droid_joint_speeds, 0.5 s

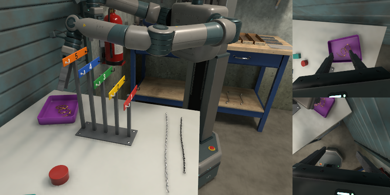R joints 108 35 -89 100 -73 99 -113, 586 -169 1033, 0 0 -100, 0 -100 0, 128. L joints 90 5 -83 60 63 -89 25, 825 18 914, 39 13 -91, -43 -85 -31, 66. Torso joints 602. Camera 1007 860 1303, -52 -71 -48, -82 58 3

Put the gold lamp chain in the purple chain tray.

[0.00, 0.00, 0.00, 0.00, 0.00, 0.00, 0.00, 0.00, 0.13, -0.02, 0.08, -0.02, 0.06, -0.13, -0.05, 0.45, 0.000]
